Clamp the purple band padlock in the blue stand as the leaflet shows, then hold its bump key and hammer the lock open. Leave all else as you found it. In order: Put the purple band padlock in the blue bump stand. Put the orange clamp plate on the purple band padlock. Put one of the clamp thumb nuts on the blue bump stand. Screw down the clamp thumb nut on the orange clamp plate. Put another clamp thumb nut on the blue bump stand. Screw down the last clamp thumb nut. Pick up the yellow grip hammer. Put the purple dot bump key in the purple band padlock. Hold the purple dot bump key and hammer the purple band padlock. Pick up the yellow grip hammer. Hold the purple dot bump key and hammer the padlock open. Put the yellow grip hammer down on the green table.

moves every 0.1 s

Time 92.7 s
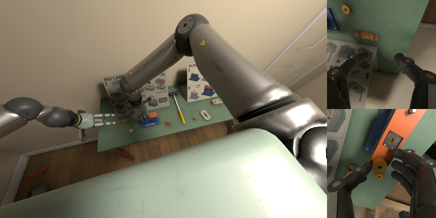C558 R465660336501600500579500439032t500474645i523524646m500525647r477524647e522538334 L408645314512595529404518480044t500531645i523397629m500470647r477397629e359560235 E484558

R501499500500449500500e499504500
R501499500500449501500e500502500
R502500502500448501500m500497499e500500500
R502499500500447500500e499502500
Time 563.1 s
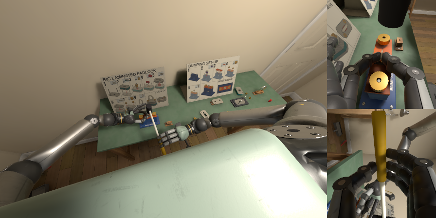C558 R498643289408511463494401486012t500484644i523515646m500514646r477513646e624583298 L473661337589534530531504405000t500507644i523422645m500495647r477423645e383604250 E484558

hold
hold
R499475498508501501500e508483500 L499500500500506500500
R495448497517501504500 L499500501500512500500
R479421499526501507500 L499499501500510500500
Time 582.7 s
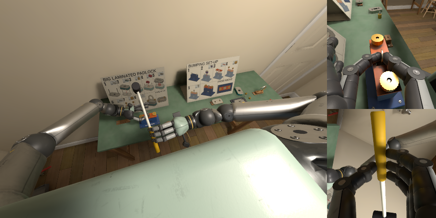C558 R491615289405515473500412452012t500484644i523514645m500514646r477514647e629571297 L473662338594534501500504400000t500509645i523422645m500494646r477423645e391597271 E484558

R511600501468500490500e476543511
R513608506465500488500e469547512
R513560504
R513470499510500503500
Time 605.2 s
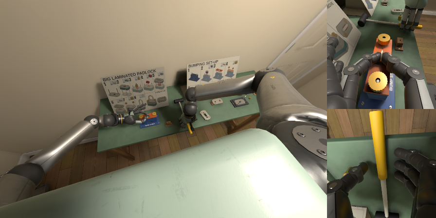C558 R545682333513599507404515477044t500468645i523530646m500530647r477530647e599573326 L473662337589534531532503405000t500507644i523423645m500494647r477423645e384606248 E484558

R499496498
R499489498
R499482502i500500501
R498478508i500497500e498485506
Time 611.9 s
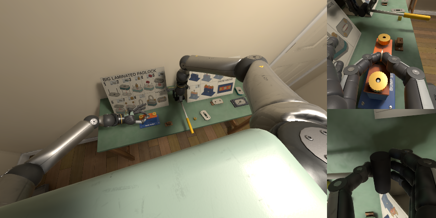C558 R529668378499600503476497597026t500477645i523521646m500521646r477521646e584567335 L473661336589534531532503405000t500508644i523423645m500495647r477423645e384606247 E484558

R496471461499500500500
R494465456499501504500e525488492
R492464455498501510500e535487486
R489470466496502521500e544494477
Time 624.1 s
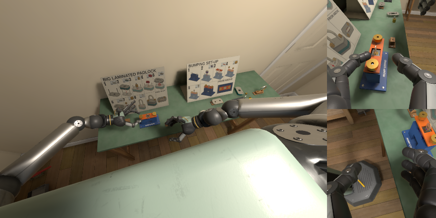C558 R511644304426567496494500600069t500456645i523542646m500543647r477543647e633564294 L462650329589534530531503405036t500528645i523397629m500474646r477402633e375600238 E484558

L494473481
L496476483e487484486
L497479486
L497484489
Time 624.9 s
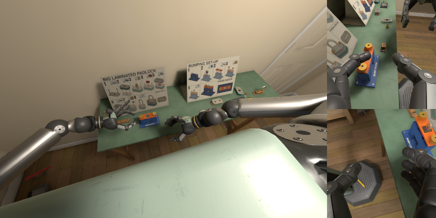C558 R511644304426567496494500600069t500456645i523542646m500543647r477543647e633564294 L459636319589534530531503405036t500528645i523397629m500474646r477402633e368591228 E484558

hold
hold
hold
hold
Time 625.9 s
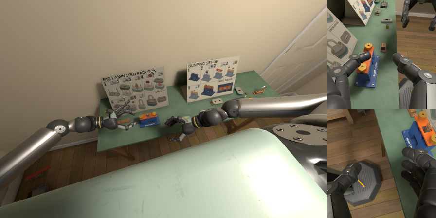C558 R511644304426567496494500600069t500456645i523543646m500543647r477543647e633564294 L459636319589534530531503405036t500528645i523397629m500474646r477402633e368591228 E484558

Ri500501500
Rt500496500i500504500m500504500r500504500
Rt500492500i500508500m500507500r500507500
Rt500490500i500510500m500510500r500510500
Rt500488500i500511500m500511500r500511500
Rt500488500i500511500m500512500r500512500
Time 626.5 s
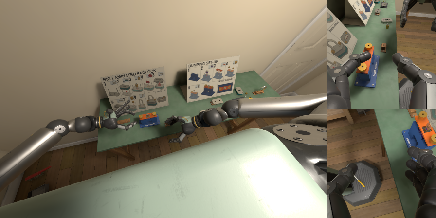C558 R511644304426567496494500600088t500446645i523553647m500553647r477553647e633564294 L459636319589534530531503405036t500528645i523397629m500474646r477402633e368591228 E484558

Rt500489500i500512500m500512500r500512500
Rt500490500i500509500m500509500r500509500
hold
hold
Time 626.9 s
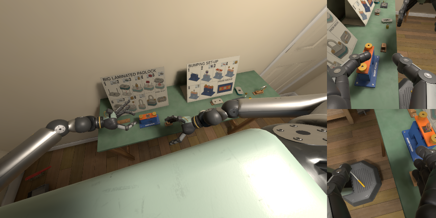C558 R511644304426567496494500600112t500435645i523564647m500565647r477565647e633564294 L459636319589534530531503405036t500528645i523397629m500474646r477402633e368591228 E484558

hold
hold
hold
R501500495
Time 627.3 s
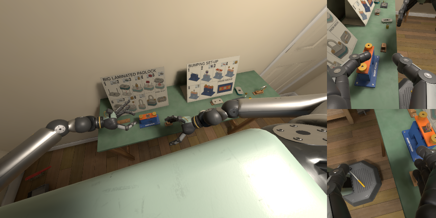C558 R511644304426567496494500600114t500433645i523565647m500565647r477565647e633564294 L459636319589534530531503405036t500528645i523397629m500474646r477402633e368591228 E484558

R502500491
R502499492
hold
R500499498
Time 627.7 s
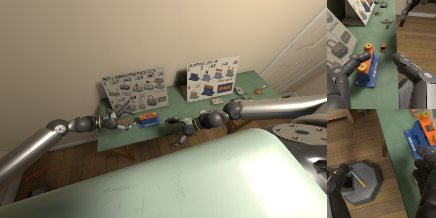C558 R511644302426567496494500600114t500433645i523565647m500565647r477565647e633563293 L459636320589534530531503405036t500528645i523397629m500474646r477402633e368591228 E484558

hold
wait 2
Rt500502500i500499500
Rt500505500i500496500m500496500r500497500
R500500499t500509500i500492500m500493500r500493500
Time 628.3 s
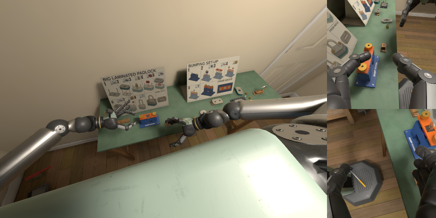C558 R511644301426567496494500600109t500436645i523562647m500563647r477564647e633563293 L459636320589534530531503405036t500528645i523397629m500474646r477402633e368591228 E484558

Rt500510500i500490500m500490500r500491500
Rt500509500i500489500m500489500r500490500
Rt500507500i500489500m500489500r500490500
Rt500505500i500489500m500489500r500490500
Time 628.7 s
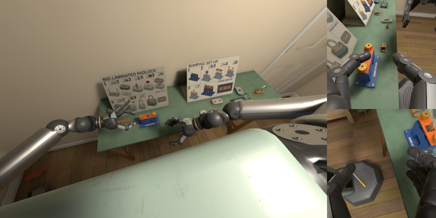C558 R511644301426567496494500600087t500445645i523549647m500550647r477551647e633564293 L459636319589534530531503405036t500528645i523397629m500474646r477402633e368591228 E484558

Rt500506500i500489500m500489500r500490500
Rt500507500i500489500m500489500r500489500
Rt500508500i500488500m500488500r500489500
Rt500509500i500488500m500488500r500489500
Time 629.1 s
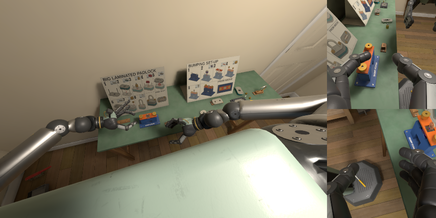C558 R511644301426567496494500600066t500452645i523536647m500536647r477539647e633564293 L459636319589534530531503405036t500528645i523397629m500474646r477402633e368591228 E484558

Rt500510500i500488500m500488500r500489500
Rt500510500i500495500m500495500r500489500
Rt500510500i500495500m500495500r500494500
Rt500510500m500496500r500494500
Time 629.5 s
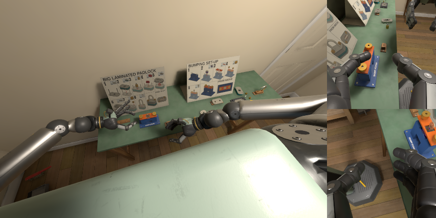C558 R511644301426567496494500600047t500463645i523527647m500528647r477528647e633564293 L459636319589534530531503405036t500528645i523397629m500474646r477402633e368591228 E484558

Rt500511500
Rt500504499i500497499m500497499r500496499
Ri500499500m500499500r500499500
R500500498t500503500
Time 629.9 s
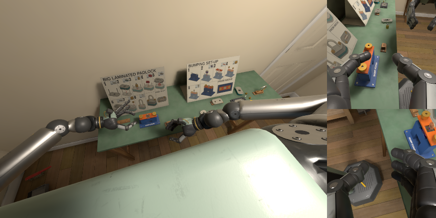C558 R511644301426567496494500600038t500469645i523525646m500525647r477525647e633564293 L459636319589534530531503405036t500528645i523397629m500474646r477402633e368591228 E484558

R502507494503497499500t500504500i500499500m500499500r500499500
R504516488506492497500t500510498i500496499m500495499r500495499
R506525482510487495500t500501500i500501500m500501500r500500499
R508533476513482494500t500500501i500501500m500501500e493513508
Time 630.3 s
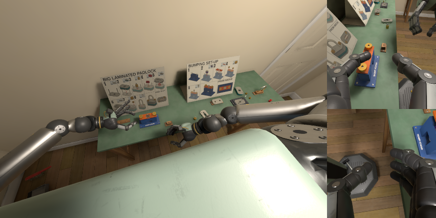C558 R513653296430571493479489597031t500474644i523524646m500523646r477523646e632566294 L459636319589534530531503405036t500528645i523397629m500474646r477402633e368591228 E484558

R509540472516479493500t500498501r500503500
R510546469519476491500m500501500
R510550466520471491500
R510553467520466492500
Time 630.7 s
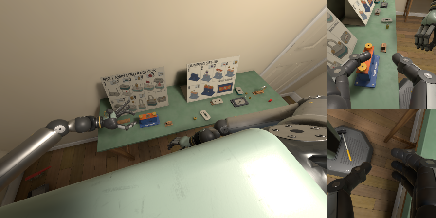C558 R518674282443581488441469575033t500473645i523524646m500525646r477525646e627577297 L459636320589534530531503405036t500528645i523397629m500474646r477402633e368591228 E484558

R507551472519463494500
R504549476517460495500e472532515
R502547478516460495500e468531517
R502548479516459495500e465532515
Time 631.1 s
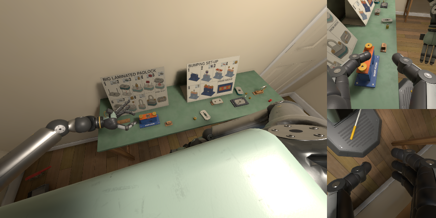C558 R520696272458589481410462520034t500473645i523524646m500525646r477525646e616591302 L459636320589534530531503405036t500528645i523397629m500474646r477402633e368591228 E484558

R502547478516460495500e464532511
R502546478516459495500e461531509
R503540481516459496500e462526508
R505532486515459497500e466519508
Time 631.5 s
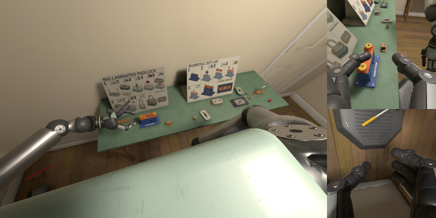C558 R522715264476595483416470455034t500473645i523524646m500525646r477525646e601604306 L459636319589534530531503405036t500528645i523397629m500474646r477402633e368591228 E484558

R507527488514458498500e468515508
R507522491514459499500e471511508
R508520493514459499500e476512503
R508520492514459499500e483513495
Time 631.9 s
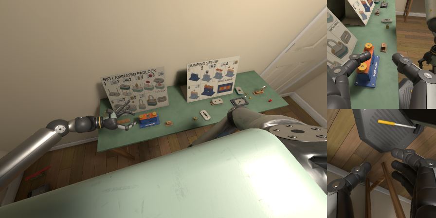C558 R525725260486599491460486409034t500473645i523524646m500525646r477525646e588609308 L459636319589534530531503405036t500528645i523397629m500474646r477402633e368591228 E484558

R505519488513459499500e489516487
R501519485511458499500e490518482
R494518478507459498500e478519486
R486517473504461498500e469520487
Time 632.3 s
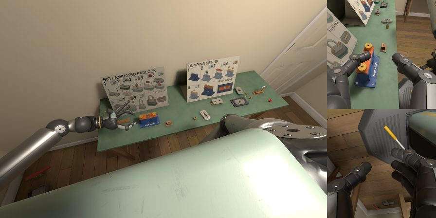C558 R523733253491600498520500402034t500473645i523524646m500525646r477525646e581617303 L459636320589534530531503405036t500528645i523397629m500474646r477402633e368591229 E484558

R483514473503465498500e468518487
R483512474502469498500
R487510477501474498500
R490509481501478498500e474509489
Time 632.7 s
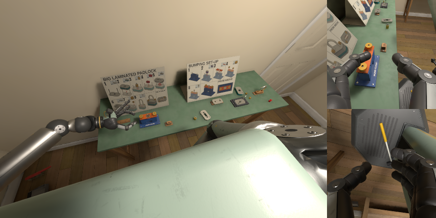C558 R517739243495600498561501421034t500473645i523524646m500525646r477525646e567624298 L459636320589534530531503405036t500528645i523397629m500474646r477402633e368591228 E484558

R492507486501483498500e485508487
R494505490500488499500e491506489
R497502493500493499500
hold
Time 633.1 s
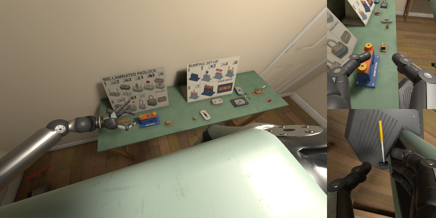C558 R515740239498600498572500431034t500473645i523524646m500525646r477525646e562627293 L459637320589534530531503405036t500528645i523397629m500474646r477402633e368591229 E484558

R500500499
hold
hold
hold
R501502500
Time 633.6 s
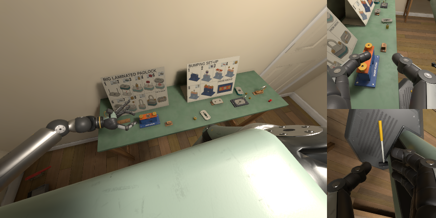C558 R514741239498600498572500431034t500473645i523524646m500525646r477525646e561627293 L459637320589534530531503405036t500528645i523397629m500474646r477402633e368591229 E484558

R501504500e501504501 Le499503500
R501505499e501506502
R501506500e501507502 L501498499e498506500
R501508500e501508501 Le498505500
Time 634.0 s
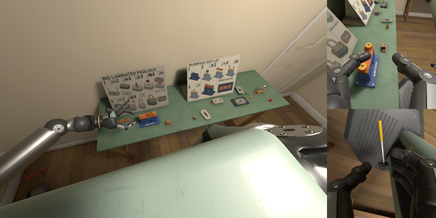C558 R514740239498600498572500431034t500473645i523524646m500525646r477525646e561627293 L459634320589534530531503405036t500528645i523397629m500474646r477402633e368590228 E484558

R501510499e501510501 Le498507500
R501511499e500511501 Le498508500
R501512500e500512501 Le498509500
R501514500e501514501 Le498509500
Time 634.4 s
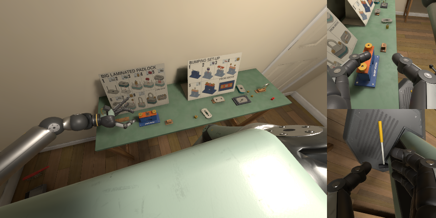C558 R515741239498600498572500431034t500473645i523524646m500525646r477525646e561627293 L459629319589534530531503405036t500528645i523397629m500474646r477402633e367588228 E484558

R501515499e501516500 Le497510501
R500517499e500517500 L501498500e497511501
R500517500e500518501 Le497512501
R501518500e500518501 L502499499e497513500
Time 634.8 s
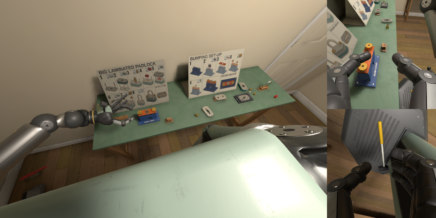C558 R514740239498600498572500431034t500473645i523524646m500525646r477525646e561627293 L459621320589534530531503405036t500528645i523397629m500474646r477402633e365586228 E484558

R501519500e501519501 Le497514500
R501520499e500520500 Le497513501
R501522499e500521500 Le497514501
R500521499e500521500 Le497514501
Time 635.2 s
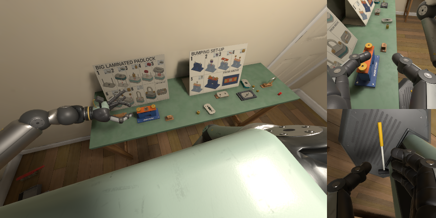C558 R515741239498600498572500431034t500473645i523524646m500525646r477525646e561627293 L459613320589534530531503405036t500528645i523397629m500474646r477402633e364582228 E484558

R500522500e500521500 Le497515501
R501522500e500521500 Le498515502
R501523500e500521500 Le498515502
R501523499e499521500 Le498515502
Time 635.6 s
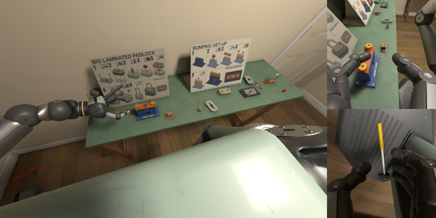C558 R515742239498600498572500431034t500473645i523524646m500525646r477525646e561627293 L459603320589534530531503405036t500528645i523397629m500474646r477402633e363580228 E484558

R501523499e499521500 Le498515502
R501521500e500520500 Le498515503
R501520500e501520500 Le498515503
R501521500e500521500 Le498515503
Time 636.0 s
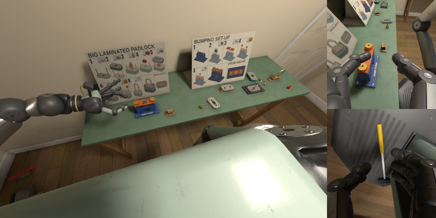C558 R515742239498600498572500431034t500473645i523524646m500525646r477525646e561627293 L459594320589534530531503405036t500528645i523397629m500474646r477402633e362577229 E484558

R501520500e500520501 Le498515503
R500520500e500520501 Le499515504
R500520500e501521500 Le499516504
R500519499e501520501 Le499516504
